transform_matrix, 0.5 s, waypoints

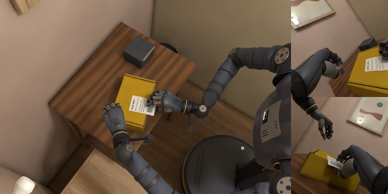R 535 -89 85, 82 6 -57, 58 -10 81, 23, tips 15 24 124, 21 61 125, 4 64 125, -12 62 122, -27 64 109. L 667 -1 167, 30 -54 -79, -38 69 -62, 13, tips 15 -33 125, 21 -60 125, 4 -60 125, -12 -61 122, -28 -63 110. Base. Camera 493 411 1264, 6 -41 -91, -98 -21 3
right matrix: 0.012 0.577 0.816 0.535 0.993 -0.103 0.058 -0.089 0.118 0.810 -0.574 0.085; gripper: 0.023; thumb: 0.015 0.024 0.124; index: 0.021 0.061 0.125; middle: 0.004 0.064 0.125; ring: -0.012 0.062 0.122; little: -0.027 0.064 0.109
left matrix: -0.877 -0.377 0.299 0.667 -0.481 0.692 -0.538 -0.001 -0.004 -0.615 -0.788 0.167; gripper: 0.013; thumb: 0.015 -0.033 0.125; index: 0.021 -0.060 0.125; middle: 0.004 -0.060 0.125; ring: -0.012 -0.061 0.122; little: -0.028 -0.063 0.110
base: 0.000 0.000 0.000

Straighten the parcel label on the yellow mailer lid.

right matrix: 0.012 0.577 0.816 0.531 0.993 -0.103 0.058 -0.089 0.118 0.810 -0.575 0.090; gripper: 0.017; thumb: 0.015 0.022 0.124; index: 0.021 0.052 0.125; middle: 0.004 0.056 0.125; ring: -0.012 0.053 0.122; little: -0.028 0.055 0.109
